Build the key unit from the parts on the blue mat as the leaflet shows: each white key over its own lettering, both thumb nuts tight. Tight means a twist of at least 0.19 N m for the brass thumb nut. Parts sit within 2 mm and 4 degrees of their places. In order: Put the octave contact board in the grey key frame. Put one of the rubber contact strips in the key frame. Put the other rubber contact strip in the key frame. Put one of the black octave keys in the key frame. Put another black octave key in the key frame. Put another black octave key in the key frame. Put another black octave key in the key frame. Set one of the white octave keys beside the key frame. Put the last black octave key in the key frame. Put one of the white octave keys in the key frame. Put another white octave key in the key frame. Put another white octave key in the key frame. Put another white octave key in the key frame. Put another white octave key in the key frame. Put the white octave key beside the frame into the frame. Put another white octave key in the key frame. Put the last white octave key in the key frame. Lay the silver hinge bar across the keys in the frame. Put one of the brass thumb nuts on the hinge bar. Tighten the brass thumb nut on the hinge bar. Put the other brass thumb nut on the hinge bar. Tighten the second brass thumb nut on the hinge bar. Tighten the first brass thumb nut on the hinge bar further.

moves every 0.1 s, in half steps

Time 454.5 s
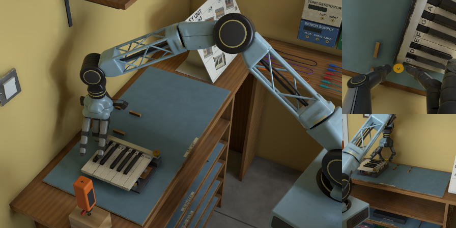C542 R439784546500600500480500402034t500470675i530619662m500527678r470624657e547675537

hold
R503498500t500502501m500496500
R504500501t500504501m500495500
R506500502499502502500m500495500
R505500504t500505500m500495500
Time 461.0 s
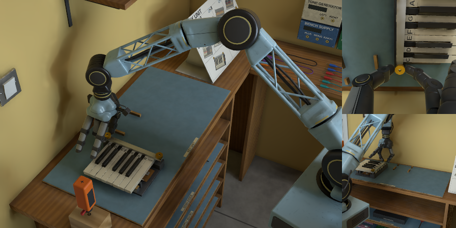C542 R443784545500600499451499413022t500478676i530622659m500523678r470624657e549670535

Rt500521491i500493506m500464483r500493506
R500500503i500493505r500492506
R498498506t500521491i500495504r500492506
R496498507i500495503r500492506
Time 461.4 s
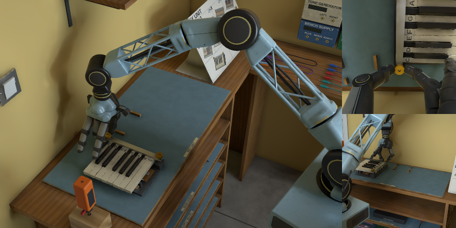C542 R443784544500600499451499413019t500479675i530613667m500521678r470616664e549670535

R494498510i500494504r500492505
R491498513m500465484r500492505
R487498518i500494504r500492505
R486498519r500492505
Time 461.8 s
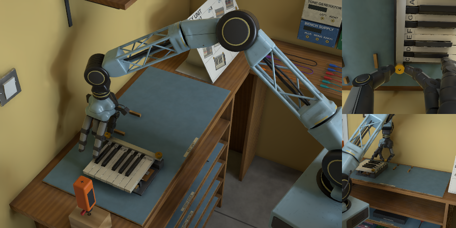C542 R441784546500600499451499413017t500480675i530606671m500521678r470605671e548671536

R488500516r500493504
R495500509i500499500m500470485
R498500506t500514494i500501499m500480490
R497500503i500500499r500498501
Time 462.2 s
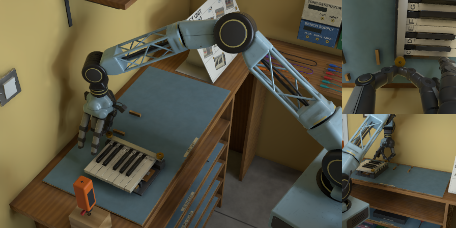C542 R439784549500600499451499413000t500489672i530603673m500504672r470599675e547673536

R497500503t500493504i500521484m500510506r500525482
Rt500496504i500521484m500507506r500526482
Rt500499503m500504505
Rm500499502
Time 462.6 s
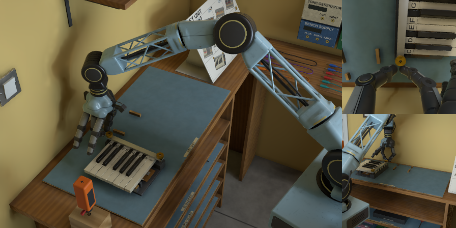C542 R439784549500600499451499413003t500485676i530622659m500511678r470622659e547674536

Rt500504500m500496500
Rt500505500
Rt500503500m500498499
Rt500509496i500499502m500485493r500497503
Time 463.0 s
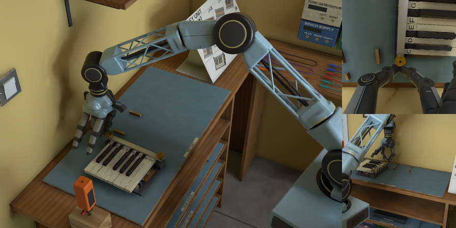C542 R439784549500600499451499413000t500488676i530624657m500509679r470624657e547674536

R501498498t500506497i500492506m500489495r500493506
Rt500502499i500493506m500494498
Ri500492506m500495498r500493506
Rt500501499i500494505r500495504
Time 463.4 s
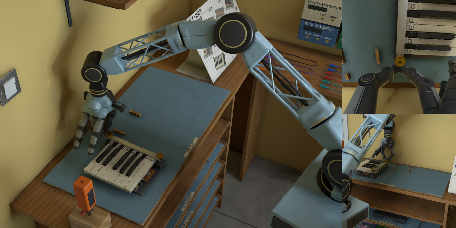C542 R439784549500600499451499413000t500488676i530618662m500507678r470618663e547673536

Ri500494505m500495498
Ri500494504r500500499
R500494500m500496498r500501499
R500484500i500498501r500499500
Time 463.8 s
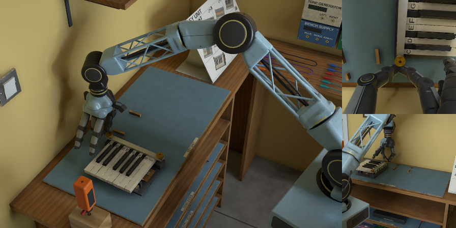C542 R439784549500600499451499413000t500487676i530610668m500507678r470615665e547673536

R504470498r500496503
R510456495
R525454487r500497502
R551464472
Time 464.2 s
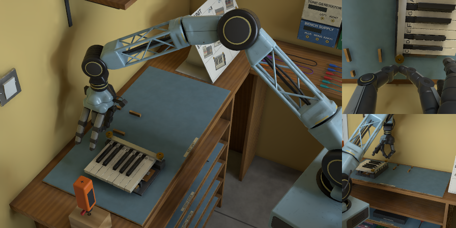C542 R440777548500600499451499413000t500487676i530610668m500507678r470611667e550669535

R579478458t500502499
R605490443
R619496433
R624500430
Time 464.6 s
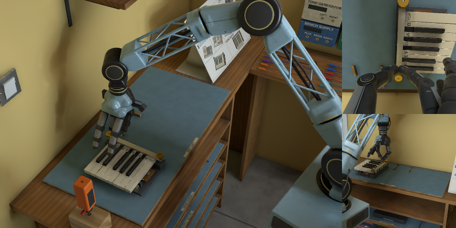C542 R460774537499600500451499413000t500487675i530610668m500507678r470610668e564653530

R625500429m500497499
R627500430
R621504433
R608512440
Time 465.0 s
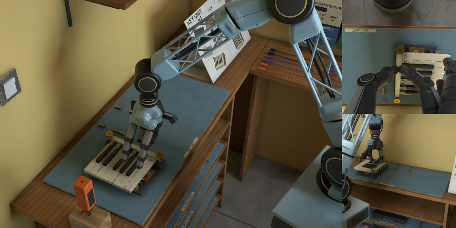C542 R485774523499600500451499413000t500487675i530610668m500507678r470610668e580638521

R583526453t500501499
R554538468e511494496
R529544482
R511540494t500502499
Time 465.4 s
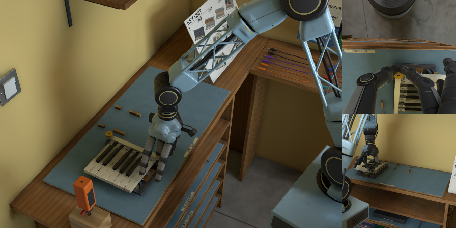C542 R497780516499600500451499413000t500487675i530610668m500507678r470610668e584635518

R503526500
R500512500
hold
hold
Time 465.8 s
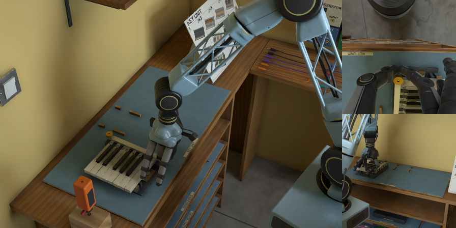C542 R497784515500600499451499413000t500487675i530610668m500507678r470610668e583636519

hold
R495500503
R489500506
R485500508
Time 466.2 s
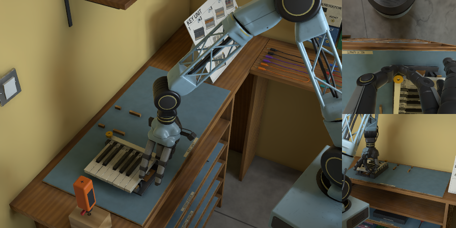C542 R496784516500600499451499413000t500487675i530610668m500507678r470610668e582636520

R486500507
R486498507
R485500508
R482500511t500510496i500501499m500485493r500501499
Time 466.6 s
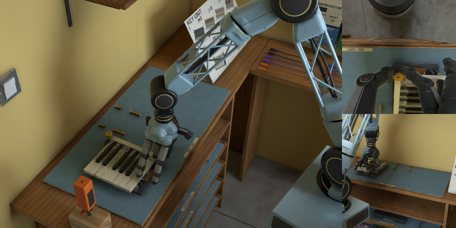C542 R494784517500600499451499413000t500487675i530610668m500507678r470610668e580638521

R478500513t500518492i500498501m500473485r500498501
R478498510t500522489i500493504m500468480r500493504
R478498510t500522489r500492505
R482498508i500493504r500492505
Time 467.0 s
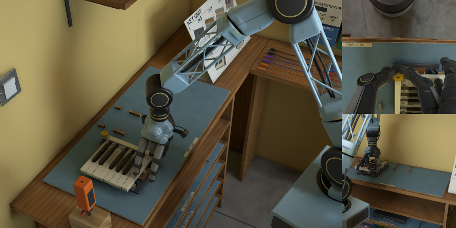C542 R491784519500600499451499413000t500488675i530604671m500505677r470604672e578639522

R486498507t500522489i500493504m500469481r500491504
R489498504i500493504r500493503
R490500502i500494503m500473484r500495502
Rt500521490i500496502r500498501
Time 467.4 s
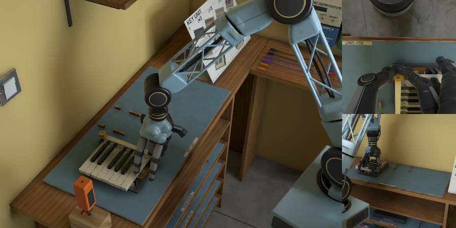C542 R490784520500600499451499413000t500489675i530597675m500500675r470596675e578640523

Ri500497501r500498501
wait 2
Rm500473483
R498496499t500517491i500503499m500479487r500503499
R507492495t500498497i500513493m500502497r500513493
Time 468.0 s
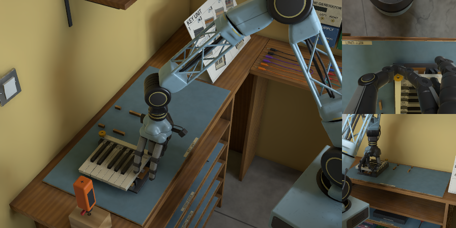C542 R490784520500600499450499413000t500488676i530596676m500501675r470597675e578640523

R510484495t500481500i500525485m500530503r500521488
R508476497t500475500i500521487m500538503r500525483
R507462504t500474501i500515490r500518487
R511446512t500482501i500509492r500510492
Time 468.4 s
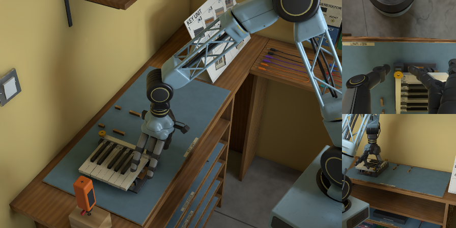C542 R491779519500600499451499413043t500467676i530619662m500534678r470621660e581637521

R525426529t500490500i500506495
R545416549
R560414565m500501500
R564420569
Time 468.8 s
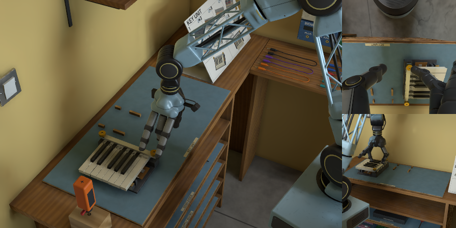C542 R500761529499600499451499413059t500458676i530625657m500540678r470624657e595630516

R558434561
R545454549500500497500
R528476532
R514492515
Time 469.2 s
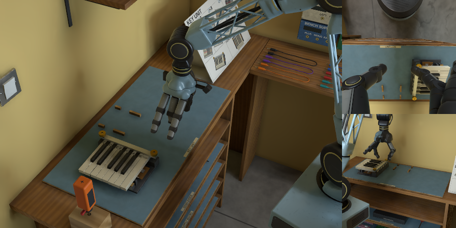C542 R508753538499600499451499413059t500458676i530625657m500540678r470624657e605625512

hold
R500500500
hold
hold
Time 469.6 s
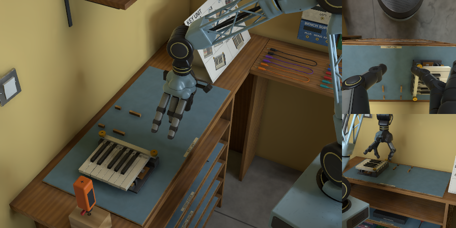C542 R509753538500600499451499413059t500458676i530625657m500540678r470624657e605625512

hold
hold
hold
hold
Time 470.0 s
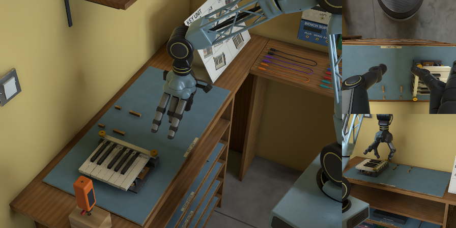C542 R509753538500600499451499413059t500458676i530625657m500540678r470624657e605625512

hold
hold
hold
hold
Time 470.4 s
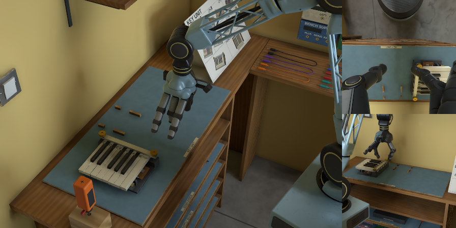C542 R509753538500600499451499413059t500458676i530625657m500540678r470624657e605625512

done
